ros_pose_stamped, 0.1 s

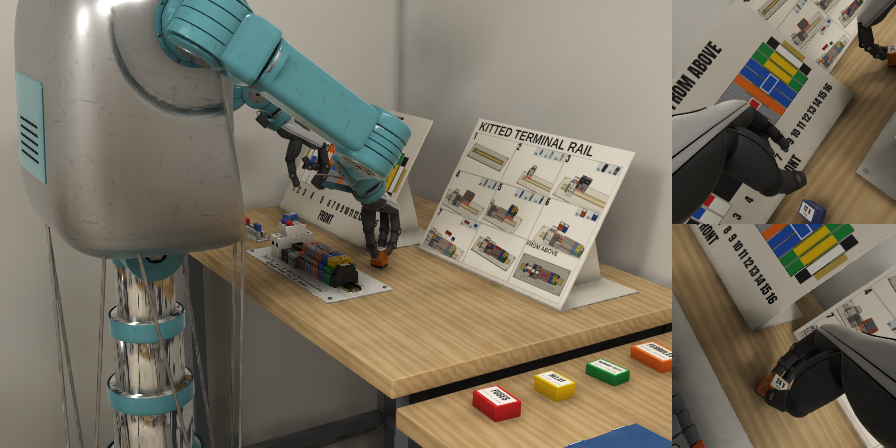R 486 33 860, 0 -1 -100, 92 40 0, 16, tips 15 29 124, 22 59 125, 5 60 125. L 468 296 947, 0 0 -100, -95 30 1, 22, tips 15 -21 125, 16 -72 125, 6 -44 74. Base. Camera -446 -1428 1402, 48 84 -27, 87 -50 0
right_pose: {position: {x: 0.4862, y: 0.0328, z: 0.8600}, orientation: {x: 0.547, y: 0.837, z: -0.003, w: 0.001}}
right_gripper: {position: 0.0158}
right_thumb: {thumb_x: 0.0154, thumb_y: 0.0286, thumb_z: 0.1240}
right_index: {index_x: 0.0219, index_y: 0.0589, index_z: 0.1249}
right_middle: {middle_x: 0.0048, middle_y: 0.0599, middle_z: 0.1253}
left_pose: {position: {x: 0.4684, y: 0.2957, z: 0.9470}, orientation: {x: 0.590, y: -0.808, z: -0.002, w: 0.002}}
left_gripper: {position: 0.0217}
left_thumb: {thumb_x: 0.0152, thumb_y: -0.0213, thumb_z: 0.1246}
left_index: {index_x: 0.0156, index_y: -0.0723, index_z: 0.1251}
left_middle: {middle_x: 0.0065, middle_y: -0.0436, middle_z: 0.0744}
base: {forward: 0.0000, left: 0.0000, turn_left: 0.000}

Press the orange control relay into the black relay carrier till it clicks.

right_pose: {position: {x: 0.4862, y: 0.0328, z: 0.8660}, orientation: {x: 0.547, y: 0.837, z: -0.003, w: 0.001}}
right_gripper: {position: 0.0011}
right_thumb: {thumb_x: 0.0165, thumb_y: 0.0481, thumb_z: 0.1177}
right_index: {index_x: 0.0207, index_y: 0.0460, index_z: 0.1200}
right_middle: {middle_x: 0.0049, middle_y: 0.0523, middle_z: 0.1222}
left_pose: {position: {x: 0.4682, y: 0.2954, z: 0.9469}, orientation: {x: 0.590, y: -0.808, z: -0.002, w: 0.002}}
left_gripper: {position: 0.0219}
left_thumb: {thumb_x: 0.0155, thumb_y: -0.0207, thumb_z: 0.1249}
left_index: {index_x: 0.0155, index_y: -0.0725, index_z: 0.1252}
left_middle: {middle_x: 0.0066, middle_y: -0.0434, middle_z: 0.0745}
